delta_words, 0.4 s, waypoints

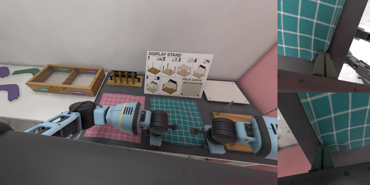R 352 573 126, 19 98 -2, 13 0 99, 2. L 80 575 158, 1 100 -1, -12 -1 -99, 2. Base. Head 8 50. Camera 1388, 0 76 64, 100 0 0

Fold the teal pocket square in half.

R right 4 up 39 away 35 cw 1 close 2 L right 2 up 38 away 36 tipaway 0 close 2 B500500500 E498495
